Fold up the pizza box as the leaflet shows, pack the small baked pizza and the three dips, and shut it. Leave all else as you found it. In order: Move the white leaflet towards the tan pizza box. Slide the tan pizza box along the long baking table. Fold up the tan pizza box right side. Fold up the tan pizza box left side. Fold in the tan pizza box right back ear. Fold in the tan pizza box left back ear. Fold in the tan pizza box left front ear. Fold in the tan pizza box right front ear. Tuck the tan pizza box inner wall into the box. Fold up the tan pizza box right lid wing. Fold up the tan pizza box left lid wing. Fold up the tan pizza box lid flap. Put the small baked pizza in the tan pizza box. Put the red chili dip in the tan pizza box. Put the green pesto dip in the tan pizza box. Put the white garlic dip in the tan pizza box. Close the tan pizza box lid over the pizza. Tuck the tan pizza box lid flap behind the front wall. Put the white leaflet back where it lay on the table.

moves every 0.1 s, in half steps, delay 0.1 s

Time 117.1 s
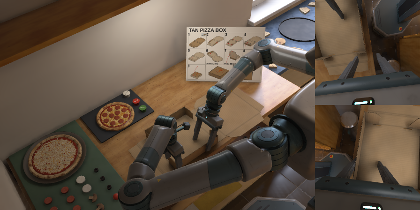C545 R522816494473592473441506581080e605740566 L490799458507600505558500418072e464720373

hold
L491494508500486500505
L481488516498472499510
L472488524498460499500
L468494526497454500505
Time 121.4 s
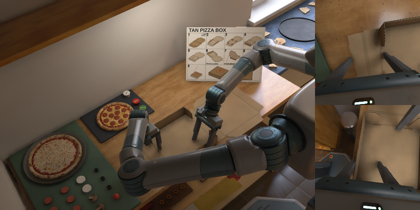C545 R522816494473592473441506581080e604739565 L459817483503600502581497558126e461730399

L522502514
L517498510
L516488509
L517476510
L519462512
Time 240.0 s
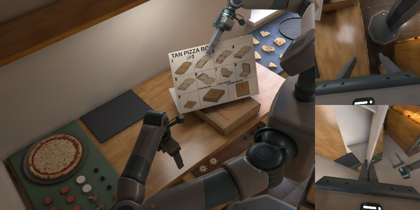C545 R535739566448567446524452416003e656701593 L490772445516598512560500420090e459717355

R409498383499480498500
R400500391499480498500
R391500402499482498500e350474510
R385500411500484500500e347476502
R379500420500486500500e343474492
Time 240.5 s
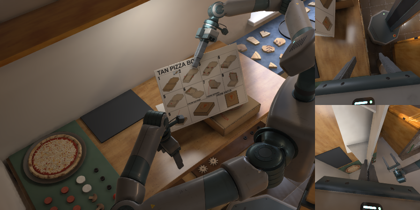C545 R516739545457567440535451420003e633696597 L490772445516598512560500420090e459717355

R375500425498486501500e343484485
R373500429498486501500e339490476
R370500433498488501500e341496468
R370500433500488500500e342502459
R372500435500488500500e343502449
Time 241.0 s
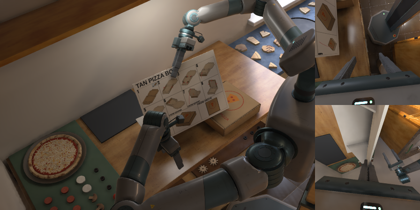C545 R491740531463567435543451424003e603692594 L490772445516598512560500420090e459717355

R372500435500488500500
R374498435499488503500
R389498442499490503500
R411498454
R444498470498496501500
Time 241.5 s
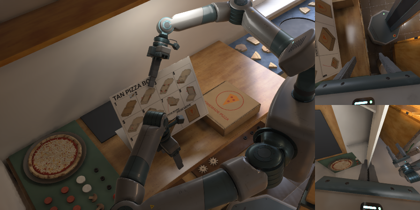C545 R467740518469567433550451428003e574693583 L489772444517598512560500420090e459717355

hold
hold
hold
hold
hold
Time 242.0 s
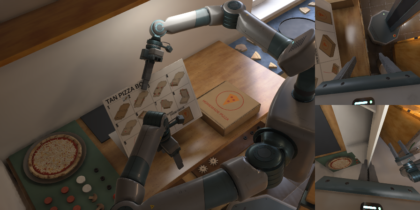C545 R461741515469567432551451429003e566695578 L490772444517598512560500420090e459717354

hold
R503496501
R503508501e492502496
R503532501
R503554501
R506570501
R506574501
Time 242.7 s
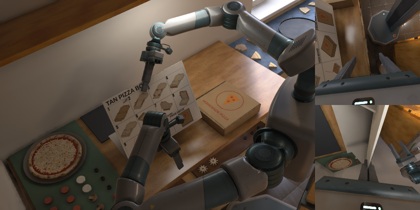C545 R461745515469567432551451429003e566696578 L490772444517598512560500420090e459717354

R504574499499500498500e492542498
R504564499
R504548499
R504530499
hold
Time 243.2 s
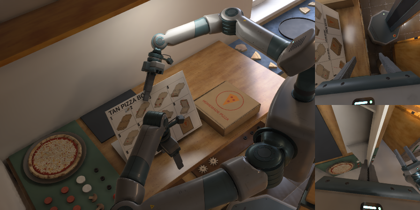C545 R461759515470567432551451429003e565704579 L490772444517598512560500420090e459717354

R504506499500500500540
R503500501500500500540
R503500501500500500530
hold
hold
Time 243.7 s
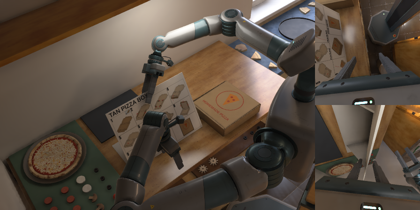C545 R461761516470567432551451429044e565705579 L490772444517598512560500420090e459717354

hold
R501488504500500500510
R496468512
R487444523500500500510
R477420535
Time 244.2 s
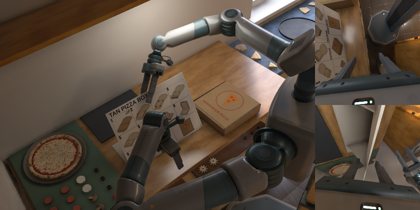C545 R461759516470567432551451429060e565705578 L490772444517598512560500420090e459717354

R490408543e491460490
R520402547e519452507
R553414554501500502511e550456527
R580432562e574468542
R595452569500500500512e586478546
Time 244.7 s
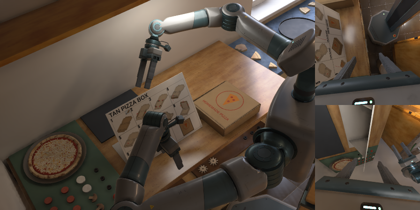C545 R461743524470567432551451429081e567697579 L489772444517598512560500420090e459717354

R602468573e592490547
R596480568499500498507e586496541
R585486558
R564492541
R538494525
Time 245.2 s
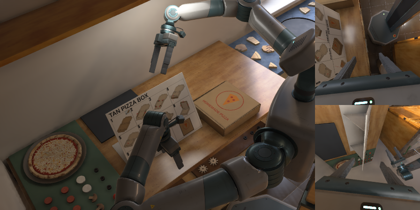C545 R479737538469567432550451429100e585694588 L490772445517598512560500420090e459717354

hold
hold
hold
hold
hold
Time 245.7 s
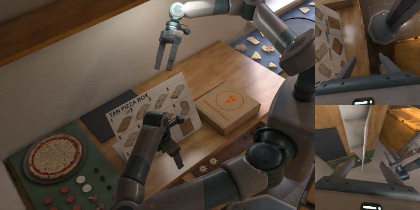C545 R483736541470567432550451429100e589694590 L490772445517598512560500420090e459717354

hold
hold
R504498499
hold
hold
R503498501
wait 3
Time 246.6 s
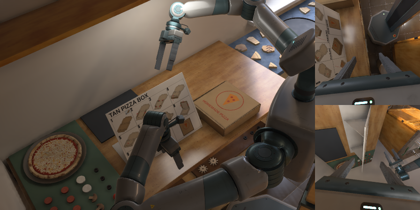C545 R483736541470567432550451429100e589694590 L490772445517598512560500420090e459717354

hold
hold
hold
hold
hold
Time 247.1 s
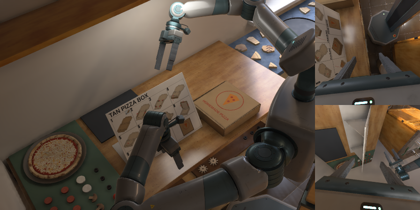C545 R483736541470567432550451429100e589694590 L490772445517598512560500420090e459717354

done
